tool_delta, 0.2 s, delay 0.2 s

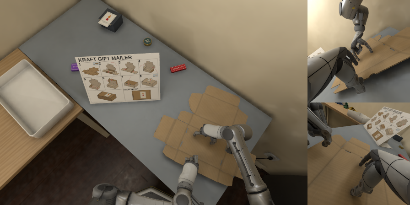R 253 1008 167, -9 98 -17, -87 0 50, 55, tips 11 2 134, 16 98 136, 7 48 71, -11 45 63. L 174 975 34, 13 93 34, -32 36 -88, 28, tips 15 -21 122, 17 -82 123, 7 -47 81, -11 -44 72. Base. Camera 1026, -1 93 35, 100 2 0

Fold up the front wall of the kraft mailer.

R500499506499501499480t500510500i501493500m500500498r500501498 L499516505495499500501t500501500i499500500m500500500r500500500 B500500500
